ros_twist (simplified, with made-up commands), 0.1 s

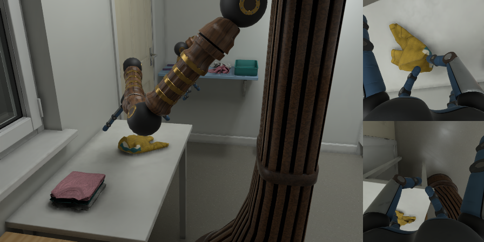R 412 -610 930, -1 0 -100, -81 58 1, 20, tips 0 -20 179, 146 0 158, 0 20 179, -146 0 158. L 530 -111 938, 0 -5 -100, -50 86 -4, 29, tips 0 24 179, 146 0 157, 0 -24 179, -146 0 158. Base. Camera 85 1178 1521, 17 -91 -38, -98 -18 -1

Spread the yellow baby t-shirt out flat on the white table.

right_twist: {linear: {x: 0.000, y: 0.000, z: 0.000}, angular: {x: 0.00, y: 0.00, z: 0.00}}
right_gripper: {position: 0.020}
right_thumb: {thumb_x: 0.000, thumb_y: 0.000, thumb_z: 0.000}
right_index: {index_x: 0.000, index_y: 0.000, index_z: 0.000}
right_middle: {middle_x: 0.000, middle_y: 0.000, middle_z: 0.000}
right_ring: {ring_x: 0.000, ring_y: 0.000, ring_z: 0.000}
left_twist: {linear: {x: 0.004, y: -0.058, z: -0.005}, angular: {x: 0.07, y: -0.03, z: -0.67}}
left_gripper: {position: 0.030}
left_thumb: {thumb_x: 0.000, thumb_y: 0.000, thumb_z: 0.000}
left_index: {index_x: 0.000, index_y: 0.000, index_z: 0.000}
left_middle: {middle_x: 0.000, middle_y: 0.000, middle_z: 0.000}
left_ring: {ring_x: 0.000, ring_y: 0.000, ring_z: 0.000}
cmd_vel: {linear: {x: 0.000, y: 0.000}, angular: {z: 0.00}}
